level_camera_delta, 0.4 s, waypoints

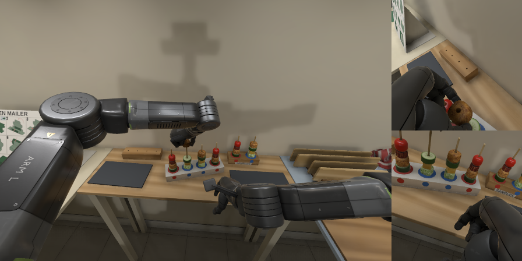R 66 457 285, -34 94 5, 17 0 99, 30, tips 15 16 124, 15 78 126, 6 44 74, -10 40 66, -22 39 59. L -44 370 488, 10 94 32, 95 0 -31, 19, tips 15 -21 125, 15 -67 126, 7 -44 65, -10 -43 57, -22 -41 52. Base. Camera 548, 0 54 84, 100 0 0

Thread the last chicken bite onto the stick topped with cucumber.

R500500499500500500501t500499500i500500500m500500500r500500500l500500500 L501518502500500500486t501492499i501508498m500500500r500500500l501501501 B500500500
